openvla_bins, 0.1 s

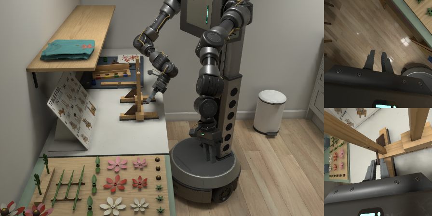R -75 -42 1729, -58 81 0, -14 -9 99, 12. L 187 196 1204, 13 97 23, -53 -13 84, 20. Base. Camera 1734, 1 -86 -51

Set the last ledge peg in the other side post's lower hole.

126 128 128 128 128 128 15 128 128 128 128 128 128 47 128 128 128
